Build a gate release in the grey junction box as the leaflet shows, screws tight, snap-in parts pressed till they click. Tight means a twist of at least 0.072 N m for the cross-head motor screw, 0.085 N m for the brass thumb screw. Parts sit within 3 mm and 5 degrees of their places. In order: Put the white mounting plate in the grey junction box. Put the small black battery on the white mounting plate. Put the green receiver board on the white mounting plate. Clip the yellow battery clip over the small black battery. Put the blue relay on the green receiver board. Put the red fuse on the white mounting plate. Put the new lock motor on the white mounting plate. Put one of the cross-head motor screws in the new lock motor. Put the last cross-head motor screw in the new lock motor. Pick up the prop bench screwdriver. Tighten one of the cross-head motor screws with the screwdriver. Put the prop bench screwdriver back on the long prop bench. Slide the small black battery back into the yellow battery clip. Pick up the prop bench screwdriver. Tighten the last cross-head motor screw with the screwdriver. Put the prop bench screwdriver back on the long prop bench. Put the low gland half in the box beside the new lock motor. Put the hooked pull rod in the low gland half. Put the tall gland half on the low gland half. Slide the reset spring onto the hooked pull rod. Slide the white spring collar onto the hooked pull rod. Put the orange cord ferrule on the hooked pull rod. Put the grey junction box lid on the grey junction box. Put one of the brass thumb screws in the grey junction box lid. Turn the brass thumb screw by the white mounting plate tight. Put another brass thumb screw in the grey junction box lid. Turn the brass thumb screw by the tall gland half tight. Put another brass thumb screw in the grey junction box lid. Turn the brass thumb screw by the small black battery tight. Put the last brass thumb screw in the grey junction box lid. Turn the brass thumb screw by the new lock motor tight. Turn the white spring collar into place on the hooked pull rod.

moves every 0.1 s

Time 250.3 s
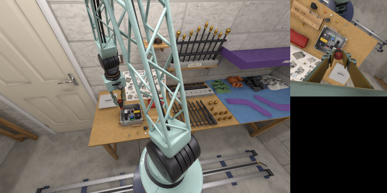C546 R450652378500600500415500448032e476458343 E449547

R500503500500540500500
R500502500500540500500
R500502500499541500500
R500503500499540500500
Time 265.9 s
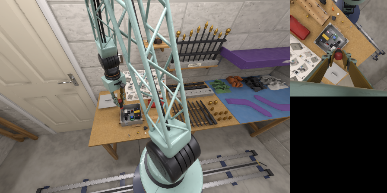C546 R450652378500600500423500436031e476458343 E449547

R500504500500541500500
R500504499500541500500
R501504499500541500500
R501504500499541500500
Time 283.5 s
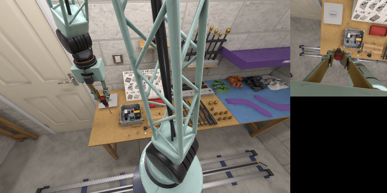C546 R432621358502600502599498517031e488445309 E449547

R484515481498476501500
R486519483499475501500
R488524485499475501500
R490528488499476501500
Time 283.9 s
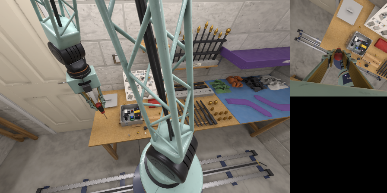C546 R426629350502600501585498552031e479447310 E449547

R492526492499480502500
R496520495499486501500
R499510498499493501500
R499504500
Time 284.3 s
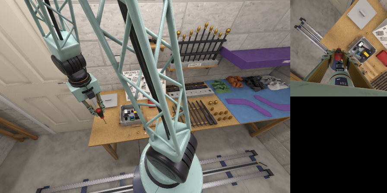C546 R424638348501600501572499570031e471450314 E449547

hold
R500500500
R501499501
R504494505500503500500
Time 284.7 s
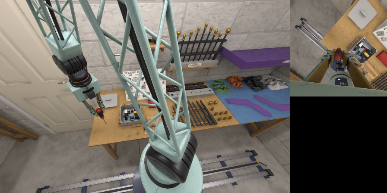C546 R424638348500600500572500570031e471450315 E449547

R509490511499507500500
R518488520499510500500
R526490529499511499500
R531494536499512499500
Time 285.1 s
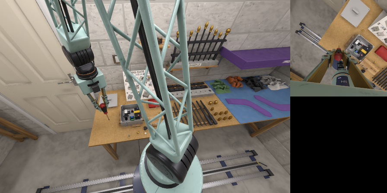C546 R431633356499600498580502560031e479449317 E449547

R533499539500512498500
R534505538500512497500
R533510536501512497500
R526516530501512497500
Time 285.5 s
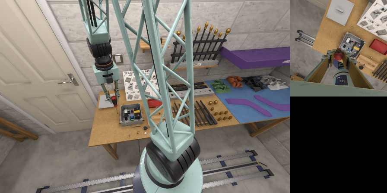C546 R445635373498600495590504544031e485450327 E449547

R518521521501511497500
R509525511502506497500
R503525503502502498500
R500522499
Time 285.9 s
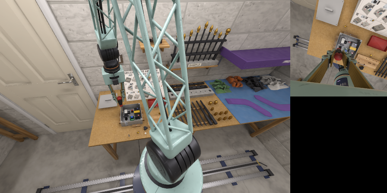C546 R450645379500600495594502534031e481455339 E449547

R500517499
R500509499
hold
hold
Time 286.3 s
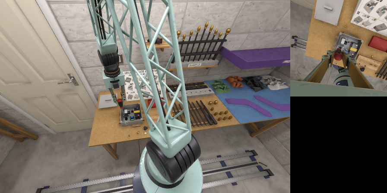C546 R450649378501600496594501534031e478457342 E449547

hold
R500503500
R500506499
R500507499
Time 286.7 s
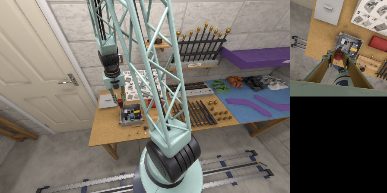C546 R450651378501600496594501534031e477458343 E449547

R500505500
R500505500
R500504500
R500502500
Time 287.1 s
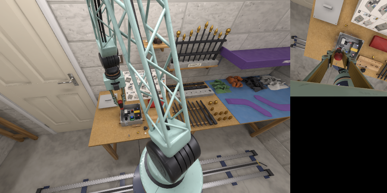C546 R450653378501600496594501534031e476459345 E449547

hold
hold
hold
hold
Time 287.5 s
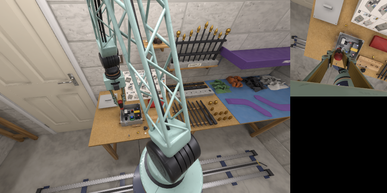C546 R450653378501600496594501534031e476459345 E449547

R500497500
R500493500
R500494501
R499498502
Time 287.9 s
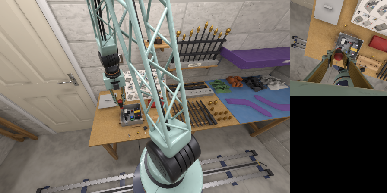C546 R450651378501600496594501534031e477458343 E449547

R499502502
R500504500
R500505500
R500505500
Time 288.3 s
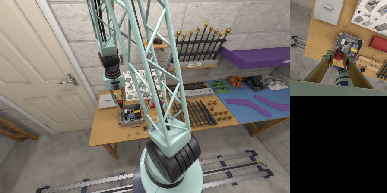C546 R450652379501600496594501534031e476459345 E449547

hold
hold
hold
hold
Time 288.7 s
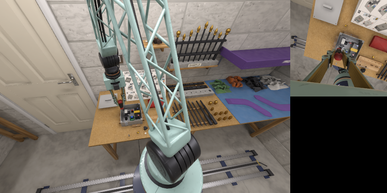C546 R450653379501600495594501534031e475459345 E449547

R500497500
R500493500
R501494498
R501498497
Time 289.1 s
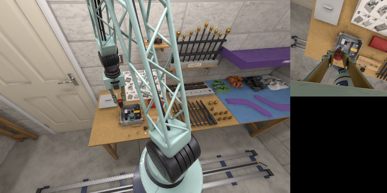C546 R450651379501600496594501534031e477458343 E449547

R500502498
R500504499
R500505500
R500504500
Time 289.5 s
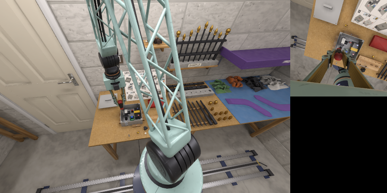C546 R450652378501600496594501534031e476459344 E449547

R500503500
hold
hold
R500503500500513500500
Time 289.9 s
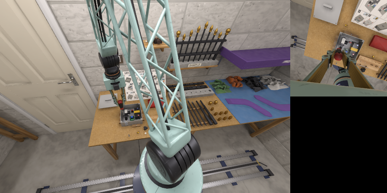C546 R450652378501600495594501534031e476459345 E449547

R500503500500526500500
R500503500500530500500
R500503500500530500500
R500503500500531500500
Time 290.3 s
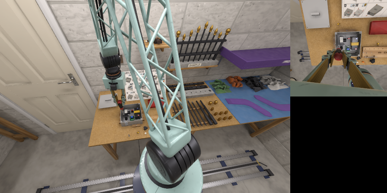C546 R450652378499600495600501492031e477459345 E449547

R500503500500528500500
R499503500500517500500
R499503499500506500500
hold
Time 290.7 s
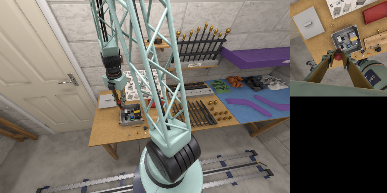C546 R450652378498600496594501466031e477459345 E449547

hold
R500503500500512500500
R500502500500525500500
R500502500500529500500
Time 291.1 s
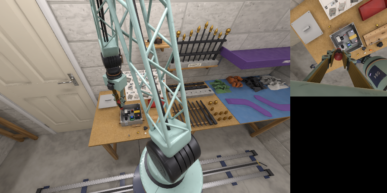C546 R450653378497600496586501449031e477458345 E449547

R500502500500526500500
R499502500500516500500
hold
hold
